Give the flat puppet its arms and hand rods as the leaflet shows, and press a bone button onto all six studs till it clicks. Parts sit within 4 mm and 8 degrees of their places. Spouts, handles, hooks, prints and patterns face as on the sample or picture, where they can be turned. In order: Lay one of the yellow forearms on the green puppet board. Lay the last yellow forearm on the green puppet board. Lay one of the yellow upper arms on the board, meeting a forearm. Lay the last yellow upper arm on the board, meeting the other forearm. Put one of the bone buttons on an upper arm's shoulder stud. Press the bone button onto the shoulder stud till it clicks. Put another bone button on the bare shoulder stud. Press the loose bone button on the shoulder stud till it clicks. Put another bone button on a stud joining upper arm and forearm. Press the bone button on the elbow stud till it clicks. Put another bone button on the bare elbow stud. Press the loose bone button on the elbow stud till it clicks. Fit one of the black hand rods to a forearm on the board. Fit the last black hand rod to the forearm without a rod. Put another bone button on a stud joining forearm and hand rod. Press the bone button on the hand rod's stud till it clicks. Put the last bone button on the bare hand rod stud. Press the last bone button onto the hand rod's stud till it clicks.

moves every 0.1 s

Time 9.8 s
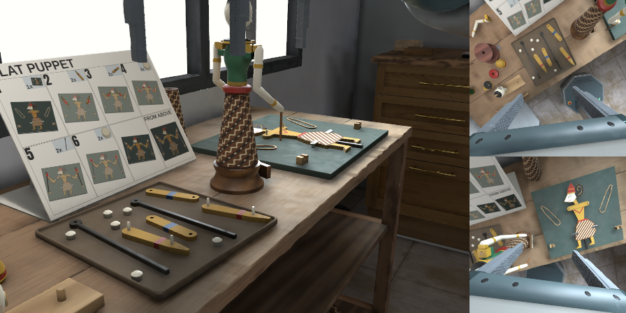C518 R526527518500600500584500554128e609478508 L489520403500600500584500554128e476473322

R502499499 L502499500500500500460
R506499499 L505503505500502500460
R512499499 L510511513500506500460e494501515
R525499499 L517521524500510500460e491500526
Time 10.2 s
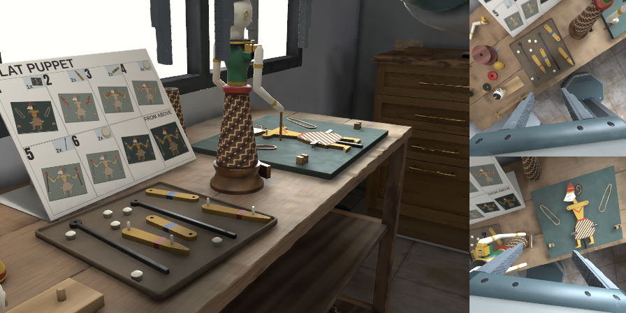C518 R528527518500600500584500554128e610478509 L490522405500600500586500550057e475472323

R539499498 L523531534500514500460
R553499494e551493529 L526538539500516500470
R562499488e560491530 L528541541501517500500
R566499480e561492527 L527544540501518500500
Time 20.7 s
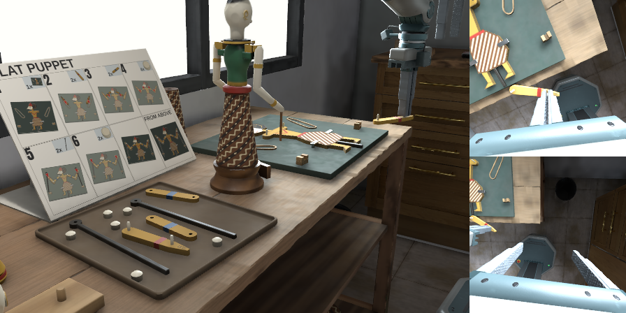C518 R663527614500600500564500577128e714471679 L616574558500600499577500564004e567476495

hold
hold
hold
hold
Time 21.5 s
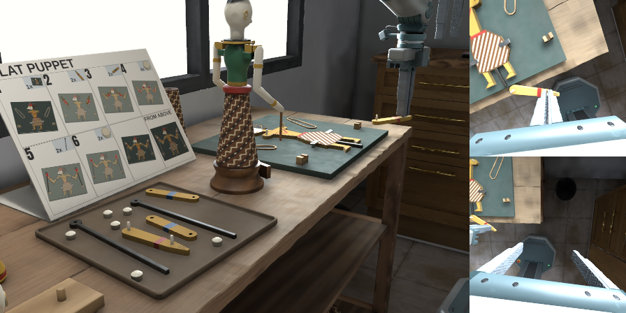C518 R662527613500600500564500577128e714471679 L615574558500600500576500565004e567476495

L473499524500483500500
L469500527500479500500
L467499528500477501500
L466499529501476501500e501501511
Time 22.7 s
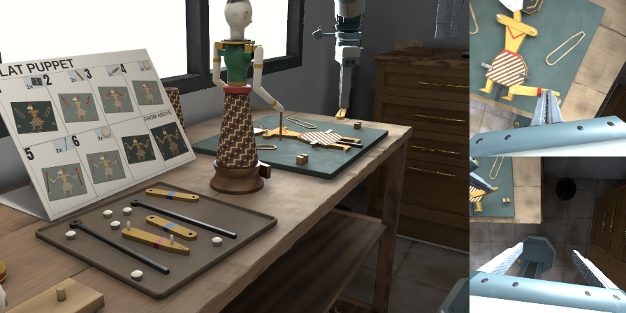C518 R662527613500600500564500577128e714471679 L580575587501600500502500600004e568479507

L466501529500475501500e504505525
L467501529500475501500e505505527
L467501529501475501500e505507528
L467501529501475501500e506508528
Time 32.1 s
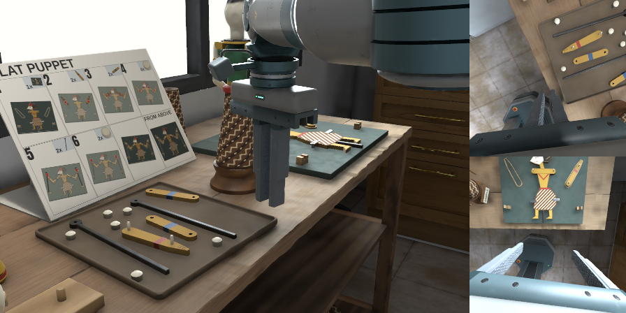C518 R602527536500600500565500576128e655472602 L516575414500600500434500575017e539503333

hold
hold
hold
R501499499 L489499499500502500500
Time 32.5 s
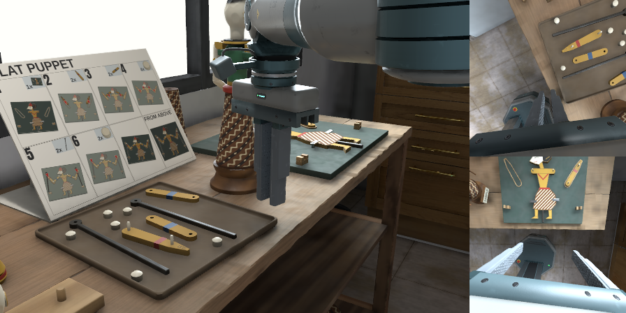C518 R603527536500600500565500576128e655472602 L516575415500600500434500575017e540503333

L476499499500504500500
L460499499500506500500
L450501497500508500500
L443503496500509501500
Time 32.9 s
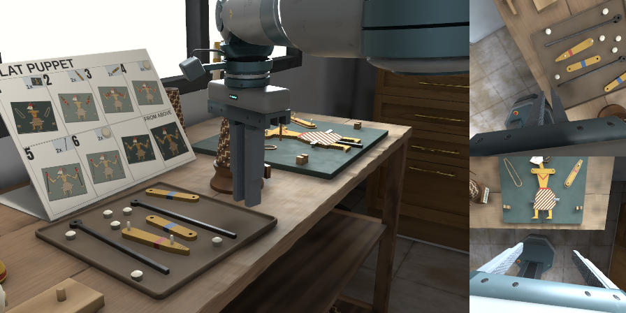C518 R603527536500600500565500576128e655472602 L507575414501600500438500578017e537502335

L440506496500509501500
L442510496500509501500
L447514497500509501500
L460517498500507501500
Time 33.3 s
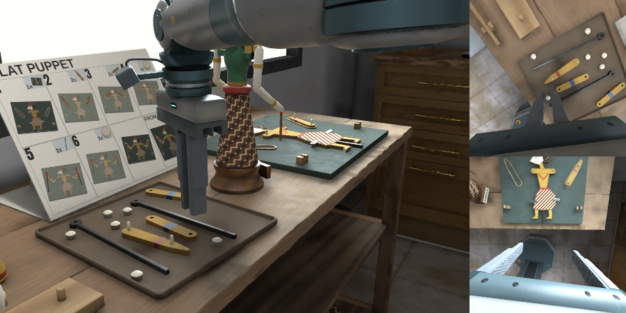C518 R603527536500600500565500576128e655472602 L487578413501600500447500584017e531498342

L474519498500506502500
L488517499
L495513499
L500508500
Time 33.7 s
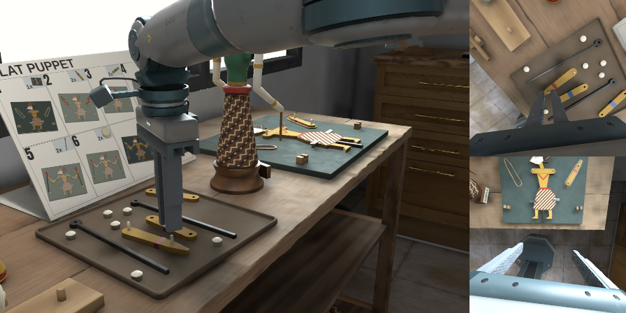C518 R603527536500600500565500576128e655472602 L478584412501600500452500588017e528498345

L500504500
L501501500
L501500500
hold
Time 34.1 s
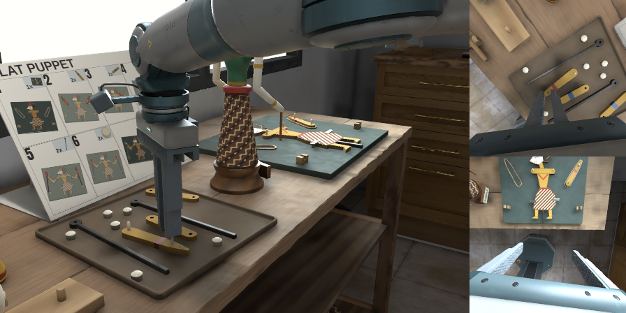C518 R603527536500600500565500576128e655472602 L478586412500600500452500588017e528498345

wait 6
L502498501
hold
hold
hold
L502502501
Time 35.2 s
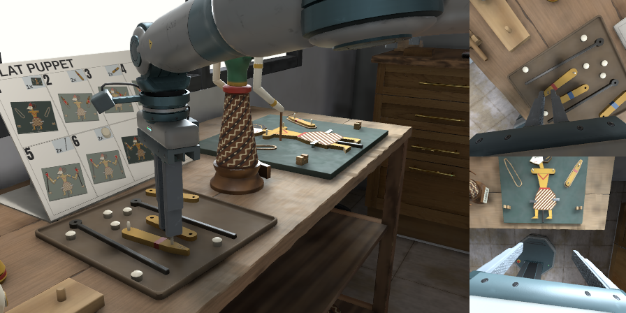C518 R603527536500600500565500576128e655472602 L478586412500600500452500588017e528498345

L502506502
L502509502
L502511502
L502509501
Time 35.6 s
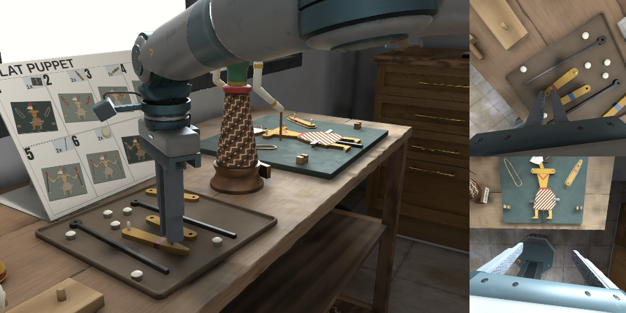C518 R603527536500600500565500576128e655472602 L479589413500600500452500588017e527499346

L502506500
L501503500500500500500
hold
hold
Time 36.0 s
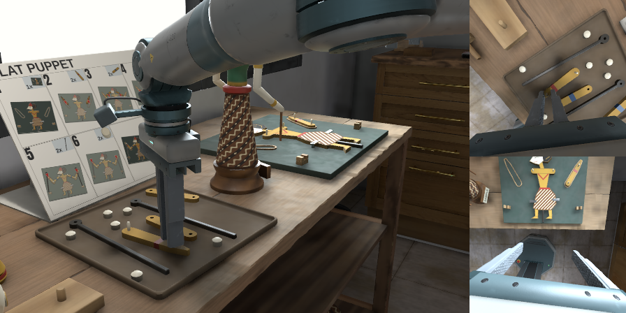C518 R603527536500600500565500576128e655472602 L479591413500600500452500588017e527499347

hold
L501499500500500500483
hold
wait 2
L502497500
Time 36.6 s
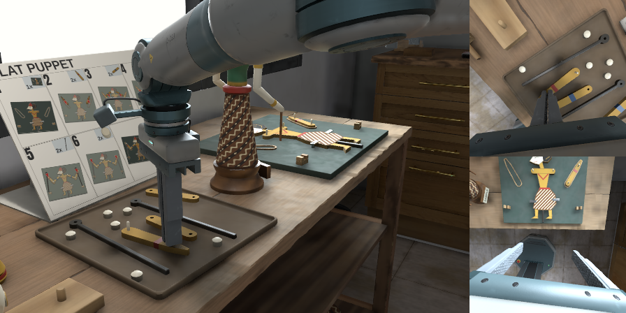C518 R603527536500600500565500576128e655472602 L479591413500600500452500588004e527499347

L502491500
L502483500500501500500
L503476501500505500500
L506471502500510500500
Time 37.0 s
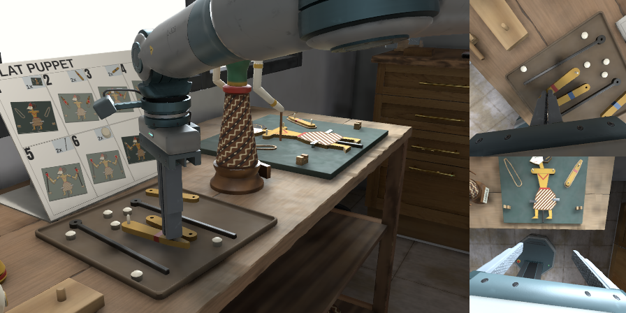C518 R603527536500600500565500576128e655472602 L479587413500600500454500589004e527498346

L511470504500516500500
L517473505500521500500
L523477507499523500500
L527482508499525500500
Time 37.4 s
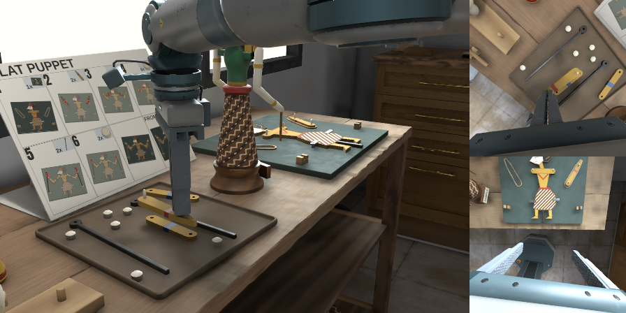C518 R603527536500600500565500576128e655472602 L482579414500600500470500595004e529498344

L530487509500525500500
L531491509500525500500
L532494510500524500500
L533496510500525500500
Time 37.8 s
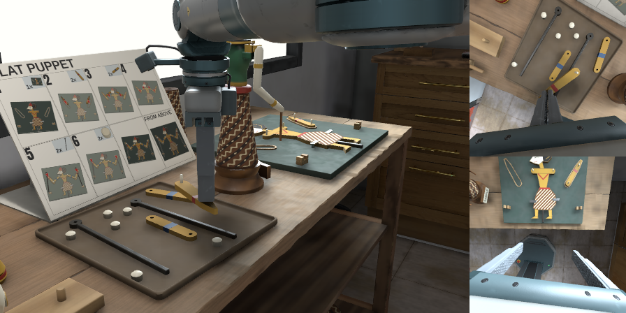C518 R603527536500600500565500576128e655472602 L493575418500600500503500600004e531498342

L533498511500525499500
L533499510500525499500
L532499510500525499500
L532499510500525500500
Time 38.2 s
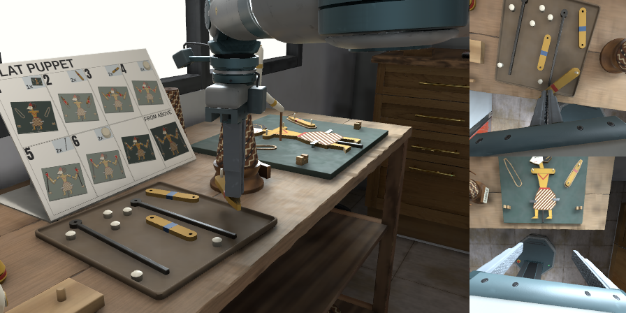C518 R603527536500600500565500576128e655472602 L503575421500600500528500596004e531499341

L533498511500524500500
L533498511500524500500
L533499510500525500500
L533499510500524500500
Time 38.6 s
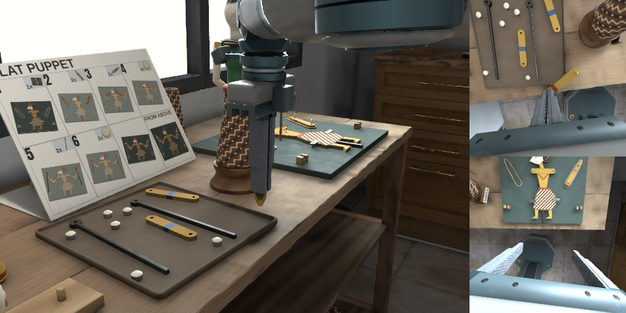C518 R603527536500600500565500576128e655472602 L513574425500600500554500584004e531499342

L533499510500521500500
Re499502500 L531499509500515500500e493494508
L522499507500509499500
hold
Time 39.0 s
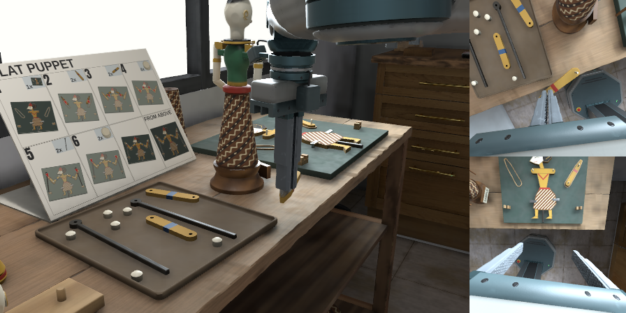C518 R603527536500600500565500576128e655472602 L524574428499600500573501569004e529497344

hold
hold
hold
hold
